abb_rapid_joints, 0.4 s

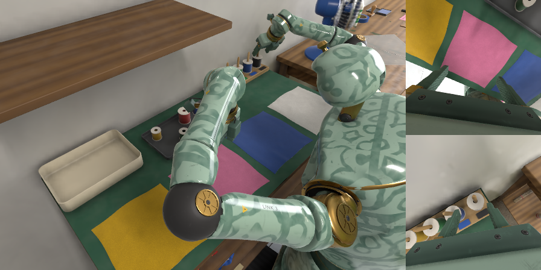R joints 145 76 -106 100 -139 102 -158, 614 -515 909, 45 -30 -84, -54 -84 1, 61. L joints 151 43 -95 119 164 -117 115, 452 165 950, 0 0 -100, 0 -100 0, 110. Torso joints 92. Base. Camera 229 608 1480, 38 -61 -69, -85 -53 0
T_ROB_R: MoveAbsJ [145.3,76.1,-106.2,99.7,-139.3,102.3,-157.5], vmax, fine, tool0;
T_ROB_R: g_MoveTo 61.0;
T_ROB_L: MoveAbsJ [151.3,43.4,-95.2,118.6,163.5,-117.2,114.9], vmax, fine, tool0;
T_ROB_L: g_MoveTo 110.0;
Set_torso [91.6];
Set_base [0.0,0.0,0.0];

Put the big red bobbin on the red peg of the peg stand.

T_ROB_R: MoveAbsJ [147.2,70.7,-106.8,105.9,-137.7,104.4,-151.8], vmax, fine, tool0;
T_ROB_L: MoveAbsJ [151.5,43.4,-95.2,118.6,163.7,-117.3,115.0], vmax, fine, tool0;
Set_torso [90.7];
